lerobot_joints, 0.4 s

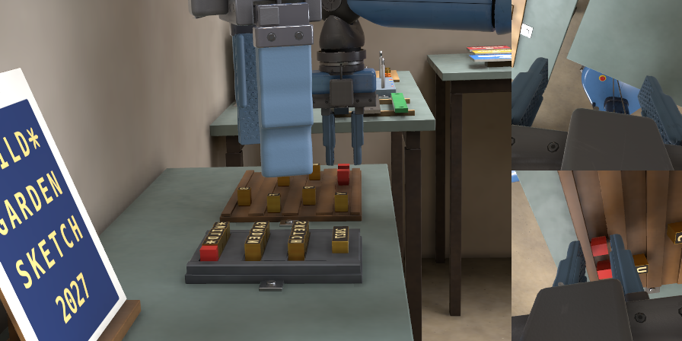R joints 33 -6 100 0 -94 -108, 343 -388 873, 0 1 -100, 97 -26 0, 28. L joints 6 22 93 0 -114 -6, 550 265 1029, 0 0 -100, 0 -100 0, 94. Torso joints 815. Base. Camera 630 779 1125, -13 -97 -22, -99 14 -5
{"right_j1.pos": 33.5, "right_j2.pos": -6.5, "right_j3.pos": 99.9, "right_j4.pos": 0.3, "right_j5.pos": -93.6, "right_j6.pos": -108.3, "right_grip.pos": 30, "left_j1.pos": 6.0, "left_j2.pos": 21.5, "left_j3.pos": 92.6, "left_j4.pos": 0.0, "left_j5.pos": -114.2, "left_j6.pos": -6.0, "left_grip.pos": 100, "t1.pos": 815.4, "forward.pos": 0.0, "left.pos": 0.0, "turn_left.pos": 0.0}

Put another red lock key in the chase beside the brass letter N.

{"right_j1.pos": 33.4, "right_j2.pos": -6.3, "right_j3.pos": 98.6, "right_j4.pos": 0.0, "right_j5.pos": -92.4, "right_j6.pos": -108.2, "right_grip.pos": 30, "left_j1.pos": 6.0, "left_j2.pos": 21.5, "left_j3.pos": 92.6, "left_j4.pos": 0.0, "left_j5.pos": -114.2, "left_j6.pos": -6.0, "left_grip.pos": 100, "t1.pos": 815.4, "forward.pos": 0.1, "left.pos": 0.1, "turn_left.pos": 0.0}
